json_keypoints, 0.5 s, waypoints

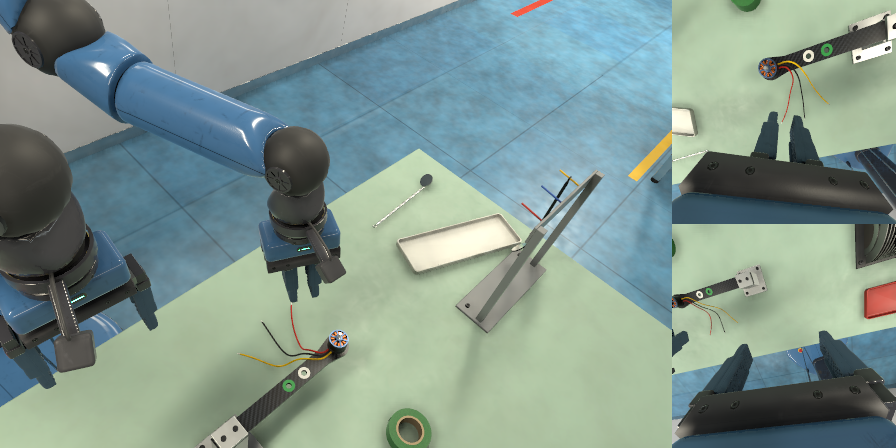R 552 64 239, 5 3 -100, -24 -97 -4, 94. L 629 314 133, 15 2 -99, -59 -80 -11, 20. Camera 833 -29 726, -30 59 -75, 80 59 14
{"right": {"points": [546.2, 60.9, 358.5, 565.2, 119.5, 240.8, 538.1, 8.9, 236.6]}, "left": {"points": [611.1, 310.8, 251.8, 617.0, 297.7, 131.1, 640.6, 329.4, 135.3]}}

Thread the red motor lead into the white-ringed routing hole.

{"right": {"points": [546.0, 61.2, 306.7, 565.0, 119.7, 188.9, 538.0, 9.1, 184.7]}, "left": {"points": [610.8, 311.1, 200.5, 616.5, 298.0, 79.7, 640.2, 329.7, 83.9]}}
